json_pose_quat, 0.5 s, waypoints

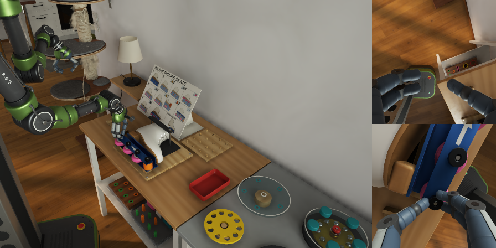R 447 114 103, -4 -4 -100, -61 -79 5, 13, tips 0 -16 144, 12 12 145, -12 17 146. L 204 600 249, 0 0 -100, 100 -7 0, 38, tips 0 28 129, 12 -27 131, -12 -27 130. Base. Camera 406 -1079 960, 25 79 -56, 96 -28 3
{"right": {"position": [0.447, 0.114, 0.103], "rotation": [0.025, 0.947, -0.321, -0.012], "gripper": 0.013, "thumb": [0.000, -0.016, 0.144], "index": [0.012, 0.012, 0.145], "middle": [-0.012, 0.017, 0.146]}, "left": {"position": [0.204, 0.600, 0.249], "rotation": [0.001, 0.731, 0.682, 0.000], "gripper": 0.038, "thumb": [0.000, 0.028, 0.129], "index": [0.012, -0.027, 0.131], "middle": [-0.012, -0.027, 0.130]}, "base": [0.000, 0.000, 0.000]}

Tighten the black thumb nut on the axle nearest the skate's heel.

{"right": {"position": [0.445, 0.115, 0.104], "rotation": [0.025, 0.946, -0.324, -0.011], "gripper": 0.031, "thumb": [0.000, -0.028, 0.145], "index": [0.012, 0.026, 0.146], "middle": [-0.012, 0.028, 0.147]}, "left": {"position": [0.204, 0.601, 0.249]}, "base": [0.000, 0.000, 0.001]}
